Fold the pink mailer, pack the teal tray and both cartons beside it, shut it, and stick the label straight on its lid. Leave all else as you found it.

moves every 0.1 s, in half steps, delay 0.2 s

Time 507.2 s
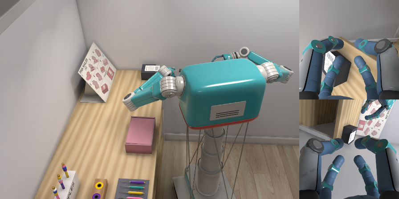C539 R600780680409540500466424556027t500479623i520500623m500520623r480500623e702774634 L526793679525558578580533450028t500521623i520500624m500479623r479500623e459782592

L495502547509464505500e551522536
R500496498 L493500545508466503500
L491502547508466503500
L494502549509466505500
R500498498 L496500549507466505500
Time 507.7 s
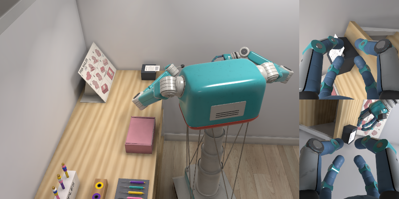C539 R600780680409541500466424556027t500479623i520500623m500520623r480500623e702774634 L523795693495554584590538481028t500521623i520500624m500479623r479500623e473789601

L494502549507466505500e553498542
L494502549509466505500e551492542
L494504549508466503500
L493508547506466503500
L493512547507466505500
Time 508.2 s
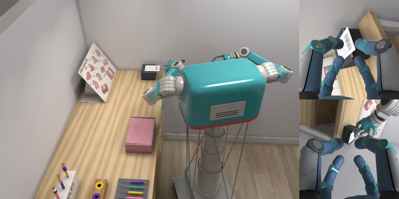C539 R600780680409541500466424556027t500479623i520500623m500520623r480500623e702774634 L521796707465547581590543513028t500521623i520500624m500479623r479500623e489790613

L494518549509466505500
L492526551508468503500
L492528549506470503500
L493524541506472503500
L496514521504484502500
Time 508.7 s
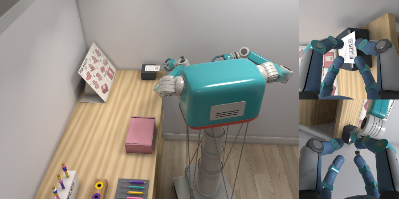C539 R600780680409541500466424556027t500479623i520500623m500520623r480500623e702774634 L518802721439541568579544544028t500521623i520500624m500479623r479500623e507785624

hold
hold
hold
L479520496
L461540493
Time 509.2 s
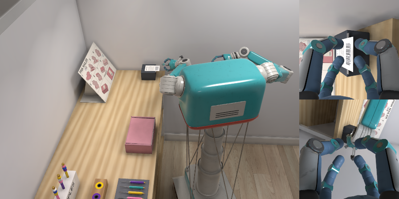C539 R600780680409541500466424556027t500479623i520500623m500520623r480500623e702774634 L518805725432539563573544552028t500521623i520500624m500479623r479500623e517779629

L457536493
L463520496
L470506500
L472500501
L482496500
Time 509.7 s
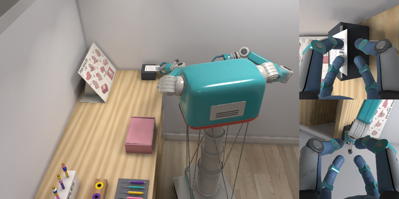C539 R600780680409540500466424556027t500479623i520500623m500520623r480500623e702774634 L508813724432539563573544552028t500521623i520500624m500479623r479500623e513782627

hold
L500496498
Le496494504
hold
hold
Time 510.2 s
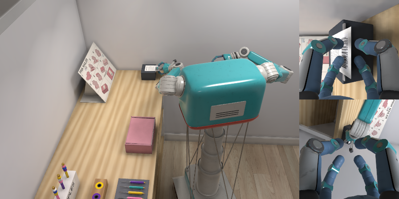C539 R600780680409540500466424556027t500479623i520500623m500520623r480500623e702774634 L505813724432539563573544552028t500521623i520500624m500479623r479500623e510782626

hold
hold
Lt500494499i494500499m500505500r505500500
hold
Lt500495500i494500500m500505500r505500500
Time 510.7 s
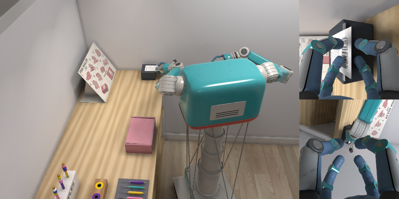C539 R600780680409541500466424556027t500479623i520500623m500520623r480500623e702774634 L505813725432539563573544552028t500521623i520500624m500479623r479500623e510781627

Lt500496500i495500500m500505500r505500500
Lt500496500i495500500m500505500r505500500
Lt500495500i494500500m500506500r505500500
Lt500495500i495500500m500507499r506500500
Lt500501500i494500500m500508499r506500500
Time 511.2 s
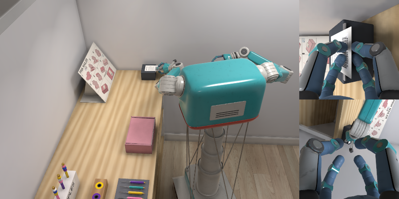C539 R600780680409540500466424556027t500479623i520500623m500520623r480500623e702774634 L505813724432539563573544552015t500513623i512500623m500484624r487500623e510781627

Lt500501499i494500499m500509498r506500499
Li494500500m500510498r506500500
Li498500499m500511497r502500499
Lt500497499i497500499m500507497r503500498
Lt500489495i486500491m500518489r515500490
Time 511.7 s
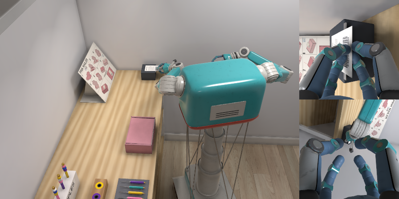C539 R600780680409540500466424556027t500479623i520500623m500520623r480500623e702774634 L505812724432538563573544552014t500514624i506500624m500487626r492500625e510781627

Lt500481489i476500481m500529479r526500481
Lt500477485i470500474m500536471r532500474
Li470500474m500533474r532500474
L500506498498500498500m500532474
L500508498r530500475
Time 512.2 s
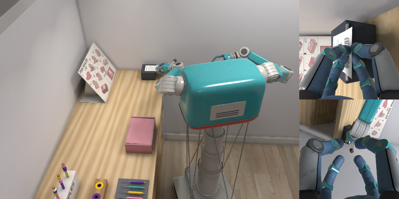C539 R600780680409540500466424556027t500479623i520500623m500520623r480500623e702774634 L505812725432537563573544553007t500511623i504500623m500491624r493500623e510781627

hold
Lm500531475
hold
hold
hold
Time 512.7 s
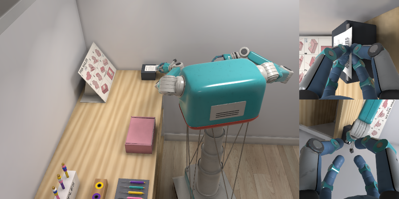C539 R600780680409540500466424556027t500479623i520500623m500520623r480500623e702774634 L505811725432537563573544553005t500510622i504500623m500492623r494500623e510781627

hold
hold
hold
L520500496
L538490494
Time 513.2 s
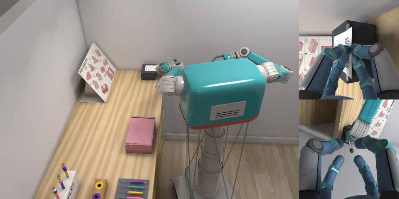C539 R600780680409540500466424556027t500479623i520500623m500520623r480500623e702774634 L505811725432537563573544553005t500510622i504500623m500492623r494500623e510781627

L553480492
L549472492t500482487
L542454495t500485490i474500479m500526479r527500478
L536438496t500490494i479500484m500521485r523500484
L538424494
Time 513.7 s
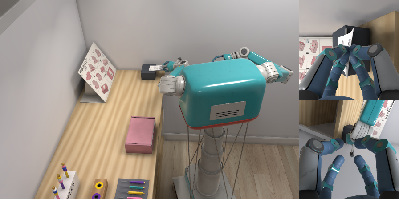C539 R600780680409540500466424556027t500479623i520500623m500520623r480500623e702774634 L515807723432539563573544552001t500508621i504500622m500493623r494500623e514781628

L535420490
L531438486500510500500i478500484e488496503
L528464481500520502500e471514491
L527486475502528502500e461528478
L531492470502534502500
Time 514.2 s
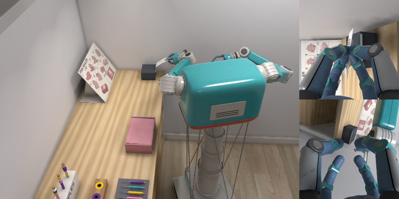C539 R600780680409540500466424556027t500479623i520500623m500520623r480500623e702774634 L524789721436539566576544548002t500508621i504500623m500493623r494500623e515778630

L532496468502536504500
L532500468502536502500
L532502468500536502500
L532500468500536504500
L534500468502536502500r523499483e457512477
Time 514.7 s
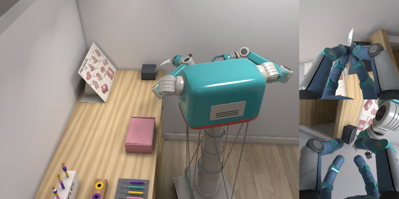C539 R600780680409540500466424556027t500479623i520500623m500520623r480500623e702774634 L533788714460536584587545522002t500508621i504500623m500493623r494500623e504786622

L534500468502536502500
L532500468502536502500
L532500468502536502500t500491495i478499483r523499483
L533498470502536502500
L533500470500536502500i477499483r523499483e460492487
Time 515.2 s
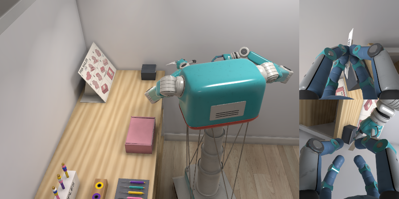C539 R600780680409540500466424556027t500479623i520500623m500520623r480500623e702774634 L544789705490533594588547492002t500508621i504500623m500493623r494500623e493790615

L533500470500536502500i477499483r523499483e458486489
L531498470502536502500i477499483r524499483e461486491
L532500468502536504500i477499483r524499483e463486492
L532500468502536502500i477499483r524499483e465482496
L531498472502534502500i477499483r524499483
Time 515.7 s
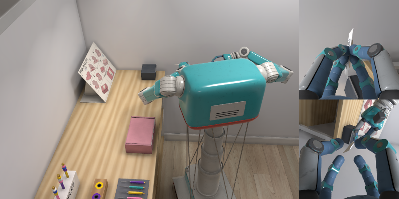C539 R600780680409540500466424556027t500479623i520500623m500520623r480500623e702774634 L553789697522532592580549464002t500509621i504500623m500493623r494500623e482788611

L527498475500532502500i477499483r524498483
L516498484500520502500i477499483r524498483
Li477499482r524498482
Li477499482r524498482
Li477499482r524498482
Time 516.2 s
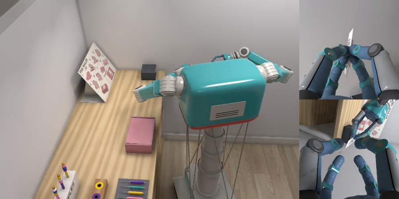C539 R600780680409540500466424556027t500479623i520500623m500520623r480500623e702774634 L561789691544531584567551446002t500509621i504500623m500493623r494500623e474783611

R498498498 L498498498i477498482r524498482
Li477498482r524498482 B499499506
Li477498482r524498482 B497499518
Li477498482r524498482 B496499531
L500496496i477498482r524498482 B494500541
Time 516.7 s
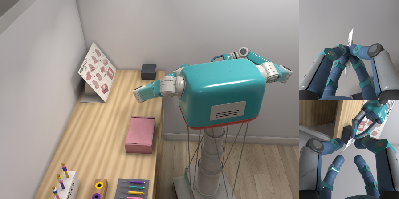C539 R598780680409541498465424556027t500479623i520500623m500520623r480500623e702774635 L559789691543531585568551447002t500509621i504500622m500493623r494500623e474782610

L498498498t500492495i477498482r524498482 B492502551
R498498500 Li477498482r524498482 B492503561
Li477498482r524498482 B491505568
R498498500 L498498500i477498482r524498482 B491506574
Lt500492496i477498482r524498482 B490508579
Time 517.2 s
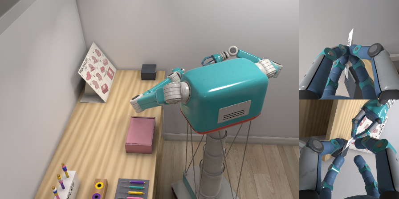C539 R580780677410540482456424548027t500479623i520500623m500520623r480500623e691774650 L539789680527531591576551460002t500509621i504500622m500493623r494500623e471782587

R498498500 Li477498482r524498482 B490510580
Li476498482r524498482 B491512582
Li476498482r524498482 B492514580
L498498500i476498482r524498482 B494516573
Li476498482r524498482 B495518563
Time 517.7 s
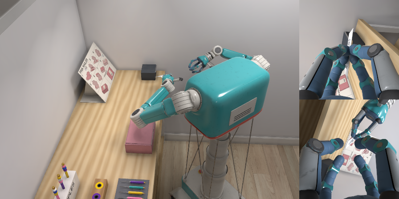C539 R557780668417540461446424536027t500479623i520500623m500520623r480500623e672774669 L517789661504531595584551480002t500509622i504500622m500493623r494500623e473782555

Li476498482r524498482 B497520547
L502498502i476498481r524497481 B498521531
R502498500 Li476498481r524497481 B499522515
Li476498481r524497481 B501523512
Li476498482r524497482 B504524522
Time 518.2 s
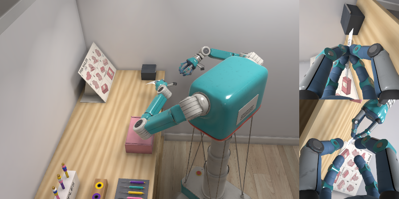C539 R542780661425541448440424527027t500479623i520500623m500520623r480500623e653774681 L504789648489531594586551493002t500509622i504500623m500493623r494500623e478782533

Li476498481r524497482 B506525529
Li476498481r524497482 B508525533
Li476498481r524497482 B510526540
Li476497481r524497482 B511528544
Li476497481r524497482 B512530547
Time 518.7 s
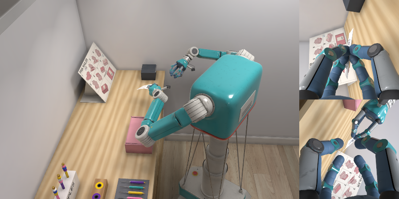C539 R525780655434540436437424517027t500479623i520500623m500520623r480500623e634774691 L489789635473531591586551508002t500509622i504500622m500493623r494500623e482782519

R498498498 Li476497481r524497482 B512531547
Li476497481r524497482 B510533542
Li476497481r524497482 B508535532
Li476497481r524497482 B506537519
Li476497481r524497482 B504539505
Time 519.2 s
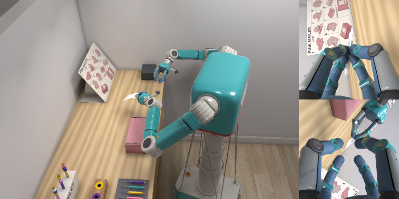C539 R498780642452540422435424501027t500479623i520500623m500520623r480500623e595774704 L468789614452531582581551528002t500509622i504500622m500493623r494500623e490782500

R502496502 Li476497481r524497482 B500540492
L504496502t500493496i476497481r524497482 B492541490
Li476497481r524497482 B479540517
R505494495 L507496495t500492495i474497479m500523483r526497480 B467535563
L503496490t500492496i475497480m500522484r525497481 B461534581
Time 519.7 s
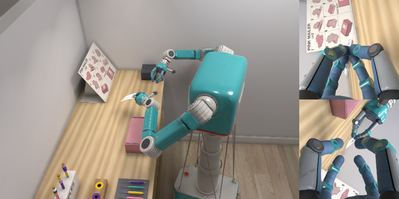C539 R497780642452541422434425501027t500479623i520500623m500520623r480500623e590774705 L467789615452531582581551528002t500509622i504500622m500493623r494500623e489782499

R500498496 Lt500493496i476497480r524497481 B458535586
L498498500i476497480r524497481 B459535586
Li476497480r524497481 B464537580
Li476497480r524497481 B473539567
L498498502i476497481m500522485r524497482 B484540550
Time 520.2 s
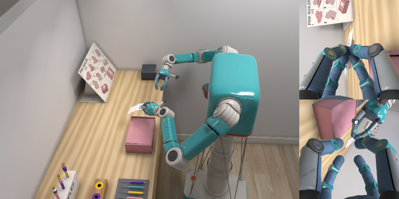C539 R503780619468540414436424488027t500479623i520500623m500520623r480500623e583774700 L479789586437531571574551544002t500509622i504500622m500493623r494500623e520782479

L496500504i476497481r524497482
Li476497481r524497482
R500498502 L500498502i476497480r524497481
Lt500493497i476497481r525497481
Li475497481r525497481
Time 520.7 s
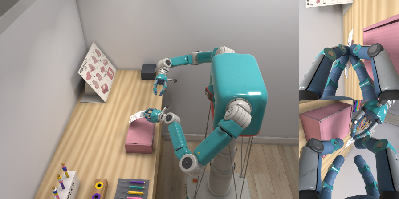C539 R501780608477541411437424481027t500479623i520500623m500520623r480500623e571774696 L480789573430531564569551551002t500509622i504500622m500493623r494500623e537782469

Li475497481r525497481
Li475497480r525497481
Li475497480r525497481
Li475497480r525497481
Rt500502500i499500500m500499500r502500500 Li475497480r525497481 B500500500
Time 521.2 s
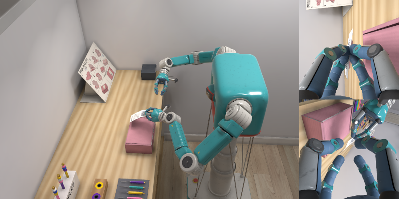C539 R502780609477541412437424482027t500479623i520500623m500520623r480500623e573774696 L482789574430531564569551551002t500509622i504500622m500493623r494500623e537783470

R496500496499508492500t500506500i495500500m500495500r505500500 L505502489504502498500i475497480r525497481
R485504492496516482500 L503512477508502497500i475497480r525497481
R477504491497522476500t500502500i497500500m500497500r503500500 L505516473511504495500i475497480r525497481
R479504490497524474500t500507497i490500496m500491496r510500496 L507516471513504494500i475497480r525497481
R481504490495524474500t500501500i498500500m500499500r501500500 L505514475512504497500t500494496i475497480r525497481
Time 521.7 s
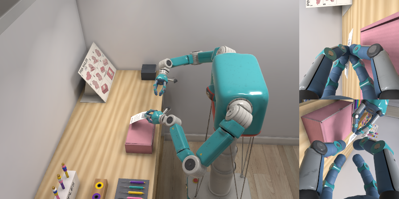C539 R500781607474541413429430488019t500485623i517500623m500517623r484500623e572774696 L482791570431530566571548552002t500509622i504500622m500493623r494500623e540783467

R479504490495524474500m500500501 L506514479508502497500i475497480r525497481
R479506490497524474500 L504512481506502497500i475497480r525497481
R478504488495524474500 L504510483506502497500i475497480r525497481
R478504488495524474500 L503510490506502497500i475497480r525497481
R478504488497524474500i501500500 L502508496t500494497i475497480r525496481
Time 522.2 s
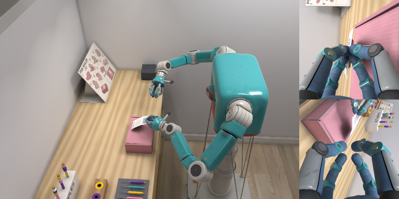C539 R493783605465546418414450508015t500486623i514500623m500515623r486500623e567771694 L483795564434526571574540554002t500509622i504500622m500493623r494500623e546785460

R479504490497524474500 L502508498i475497480r525496481
R479504490495524474500 L502508500i475497480r525496481
R478504488495524474500 L502508500500500496500i475497480r525496481
R478504488495524474500 L502506500497500488500i475497480r525496481
R479504490495524474500 L502506498496500484500i475497480r525496481
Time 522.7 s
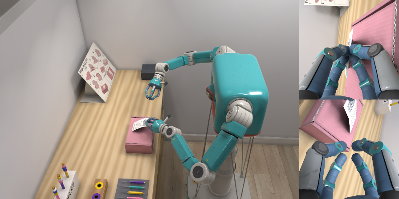C539 R487785602460552425409473530016t500486623i515500623m500515623r485500623e562770691 L484798563435526571575538554002t500509622i504500622m500493623r494500623e549787459

R478504488497522474500 L504506498498498484500i475497480r525496481
R478504488497522474500 L504504500498498484500i475497480r525496481e483480496
R478502488495524474500 L504504500498500484500i475497480r525496481
R477504489495524474500 L504506498498500484500i475497480r525496481
R477504489497524474500 L504506498498500484500i475497480r525496481
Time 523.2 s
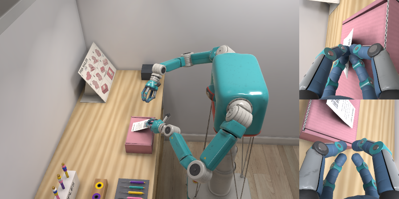C539 R480787599458560432414497551016t500486623i515500623m500515623r485500623e555770685 L484801563439536571579528554002t500509622i504500622m500493623r494500623e545782458

R478504488497524474500 L504504498498500484500i475497479r525496480
R478504488495524474500 L504506498498500484500i475497479r525496480
R478504488495522474500 L502506500498500484500i475497480r525496481
R478504488495522474500 L502506500498500486500i475497480r525496481
R478502488497524474500 L504506500498500486500i475497480r525496481
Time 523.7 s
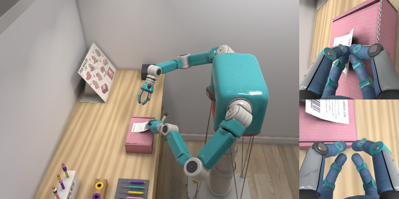C539 R473789596459568438430520568016t500486623i515500623m500515623r485500623e548768677 L485804563446547570583516553002t500509622i504500622m500493623r494500623e541777457

R478504488497524474500 L504506500498500486500i475497479r525496480
R480502488495522476500 L504506500498500486500i475497479r525496480
R482502486495524476500e477484473 L504506500498500486500i475497479r525496480e486482502
R484504482497522478500 Li474497479m500523484r525496480
R483504478498516480500 L502504500500498496500t500490495i476500481m500525481r528496476
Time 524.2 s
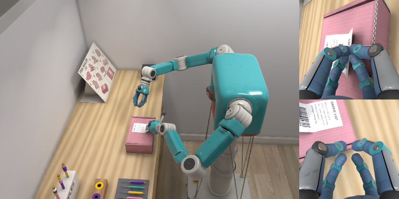C539 R467791593464575444454538580016t500486623i515500623m500515623r485500623e542766669 L485806563453554569585506553003t500509622i504500622m500493623r494500623e537773458

R485506457499510488500 Lt500488493i473500478m500528478r531496473
R486510433 Lt500487492i472500476m500530475r532496471
R486512415500502500500 Lr532496471
R487512407 Lr532496471
R493518420 Lr532496471
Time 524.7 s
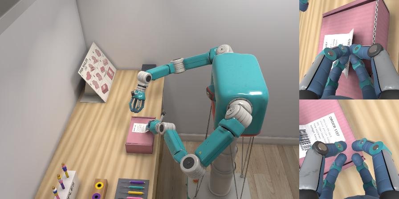C539 R463794580468578447468544584016t500486623i515500623m500515623r485500623e536763657 L485806563453555569584504553002t500509622i504500622m500493623r494500623e536772458

R497528442 Lr532496471
R498538468 Lr532496471
R501542488 Li471500475r532496471
R504530500 Lr532496471
Lr532496471
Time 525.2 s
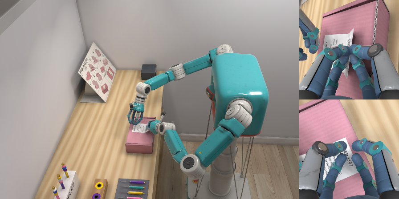C539 R461802564468578447468544584016t500486623i515500623m500515623r485500623e533764640 L485806563453555569584504553002t500509622i504500622m500493623r494500623e536772458

R502498500 Lt499488493r532496471
Lr532496471
Lr532496471
R500502500 Lr532496471
R500508500 Lr532496471
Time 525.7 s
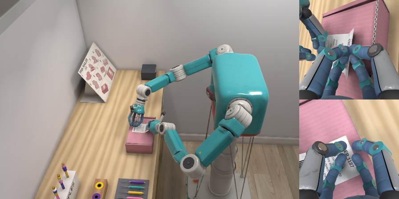C539 R461805564467578447468544584016t500486623i515500623m500515623r485500623e534766639 L485806563453555569584504553002t500509622i504500622m500493623r494500623e536772458

R502510500 Lr532496471
R502510500 Lt499488493r532496471
R502510500 Lt499488493r532496471
R500512500 Lr532496471
R500514500 Lr532496471
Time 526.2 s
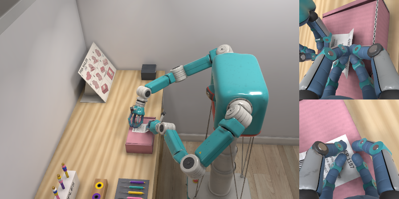C539 R461808564467578447468544584016t500486623i515500623m500515623r485500623e535767639 L485806563453555569584504553002t500509622i504500622m500493623r494500623e536772458

R502516500 Lr532496471
Rm500504501 Lr532496471
R500514502m500505502r496500502 Lt499489494r532496471
Rm500506503r495500503 Lt499489494r532495471
Rm500507504r494500504 Lt499489494r532495471
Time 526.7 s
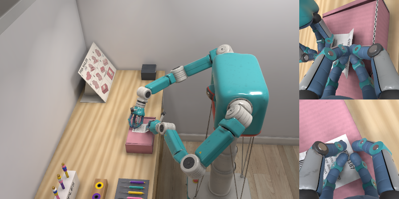C539 R461809564467578447468544584011t500486623i515500623m500511621r489500621e535768638 L485806563453555569584504553002t500509622i504500622m500493623r494500623e536772458

Rm500508504r493500504 L500498500500500500500t499489494m500530474r532495471
Rm500509504r492500504 Lt499489494r532495471
Rm500510504r491500504 Lt499489494i471500474m500529476r532496470
Rm500511505 L500500500t499489494r532496471
Rm500512505r490500504 Lt499489494r532496471
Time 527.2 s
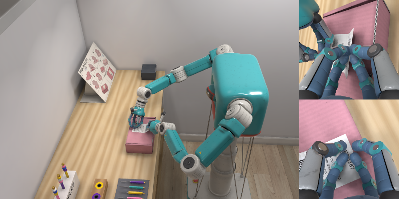C539 R461809564467578447468544584011t500486623i515500623m500510621r489500622e535768638 L485806563453555569584505553002t500509622i504500622m500493623r494500623e536772458

Rm500513505r489500505 L500498500t499489494r532496471
Rm500514505r488500505 Lt499489494r532496471
Rr487500505 Lt500490494m500528476
Rm500515506
R500514502m500516506r486500505 Lt500494496i482500486m500518487r521500484
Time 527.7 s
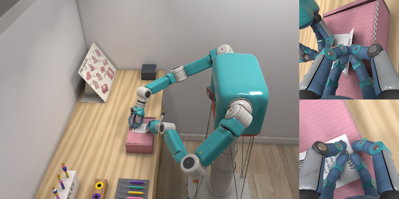C539 R461809564467578447468544584012t500486623i515500623m500511621r489500622e535768638 L485806563453555569584505553002t500509622i504500622m500493623r494500623e536772458

R500518502m500517506r485500505 Lt500500499i498500498m500502498r503500498
R500520502m500518506r484500505 Lt500502500i503500500m500496500r498500500
R502522502r484500506 Lt500504500i504500500m500495500r496500500
Rm500519506r483500506 Lt500505500i505500500m500495500r495500500
Rm500520506 Lt500507501i509500500m500493500r490500500
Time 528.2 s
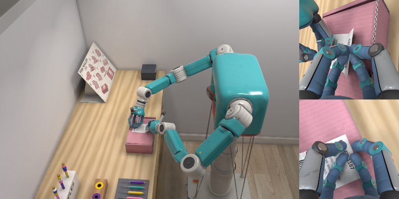C539 R461809564467578446467544584012t500486623i515500623m500511622r489500622e535768638 L485806563453555569584505554006t500510621i506500622m500490623r493500623e536772458

Rm500521506r482500506 Lt500509503i509500501r489500501
Rm500522506r481500506 Lt500511504r488500502
Rr480500506 Lt500512504m500499500r488500502
Rm500523507 Lt500505502r491500502
R500524502m500523507r479500507 Lt500497500
